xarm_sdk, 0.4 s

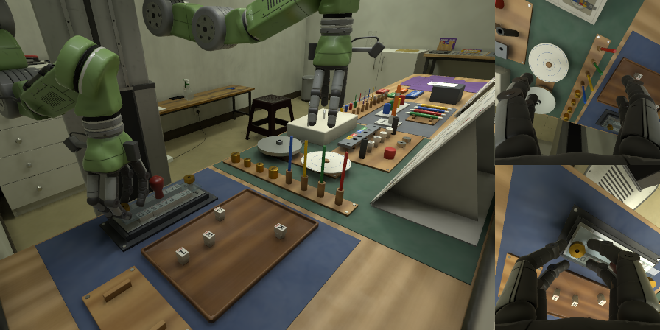R 372 -67 863, 0 -1 -100, -70 72 0, 28, tips 18 -22 147, 18 22 146, -18 21 146, -18 -21 146. L 466 364 995, 0 0 -100, 57 -82 0, 126, tips 18 74 147, 18 -74 147, -18 -74 147, -18 74 147. Base. Camera 883 -100 1172, -76 46 -45, 53 85 -3
right.set_servo_cartesian([372.3, -67.3, 862.6, -179.8, -0.4, -135.8])
right.set_gripper_position(191)
right.move_thumb(18.3, -22.3, 147.2)
right.move_index(18.4, 22.1, 146.2)
right.move_middle(-18.4, 21.2, 146.5)
right.move_ring(-18.4, -21.2, 146.1)
left.set_servo_cartesian([465.7, 364.1, 995.5, -179.9, 0.0, 35.0])
left.set_gripper_position(850)
left.move_thumb(18.4, 74.0, 146.6)
left.move_index(18.4, -74.1, 146.5)
left.move_middle(-18.4, -74.1, 146.5)
left.move_ring(-18.4, 74.1, 146.5)
base.move(0.0, 0.0, 0.0)

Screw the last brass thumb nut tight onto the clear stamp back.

right.set_servo_cartesian([365.5, -65.5, 863.4, -180.0, -0.4, -80.4])
right.set_gripper_position(195)
right.move_thumb(18.3, -22.1, 147.1)
right.move_index(18.4, 22.2, 146.1)
right.move_middle(-18.4, 21.1, 146.2)
right.move_ring(-18.4, -20.9, 146.1)
left.set_servo_cartesian([465.6, 364.0, 995.6, -179.9, -0.1, 35.0])
base.move(0.0, 0.1, 0.0)
